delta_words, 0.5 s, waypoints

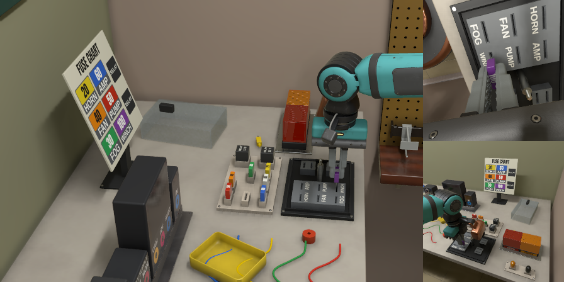R 236 795 1198, 0 100 0, -98 0 19, 8. Base. Camera 864, -2 51 86, 100 4 0

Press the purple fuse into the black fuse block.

R right 2 down 10 ccw 1 close 8 B499501500
